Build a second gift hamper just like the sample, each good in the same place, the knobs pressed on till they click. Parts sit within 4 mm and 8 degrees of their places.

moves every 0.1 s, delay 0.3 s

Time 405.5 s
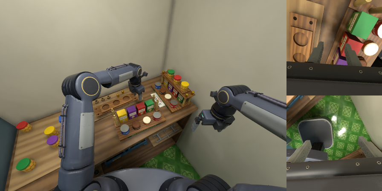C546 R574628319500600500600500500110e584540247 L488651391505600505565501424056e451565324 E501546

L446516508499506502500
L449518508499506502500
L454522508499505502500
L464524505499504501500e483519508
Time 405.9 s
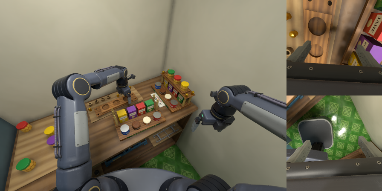C546 R574628319500600500600500500110e584540246 L466658395502600502559500419105e440569326 E501546

L479522503499503501500e489517507
L493516500
L500508499
L500502499
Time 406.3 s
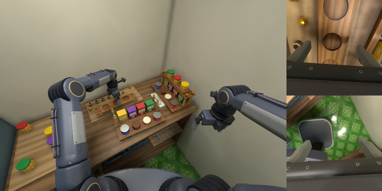C546 R574628319500600500600500500110e584540246 L449668398501600500553500415105e432576328 E501546

hold
hold
hold
hold
L501499499
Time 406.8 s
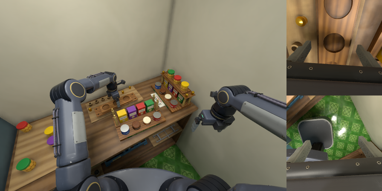C546 R574628319500600500600500500110e584540246 L448671398500600500552500415105e431579329 E501546

hold
hold
L500499499
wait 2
L500501499
L499504499500501500500
L499511499
L499516500
